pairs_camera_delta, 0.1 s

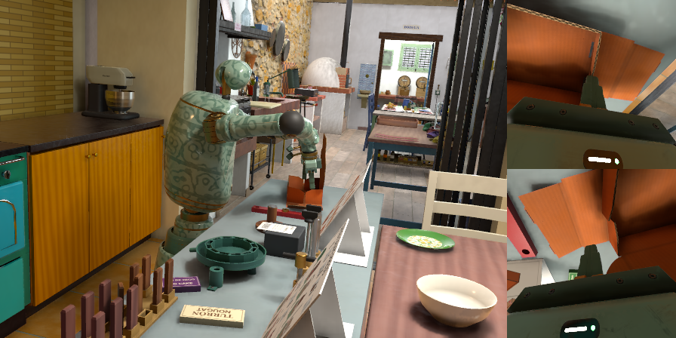R 247 70 2100, 11 95 30, 7 -30 95, 0. L 244 37 2394, -6 97 22, 7 -22 97, 0. Base. Camera 1372, 7 -98 -21

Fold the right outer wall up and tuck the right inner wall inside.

R: position x=-8 y=+26 z=-45 rotation rx=-2.5 ry=-0.9 rz=+3.4 | L: position x=-1 y=+15 z=+4 rotation rx=+0.2 ry=-0.2 rz=+0.7 | base forward=+0 left=+0 turn_left=+0.0
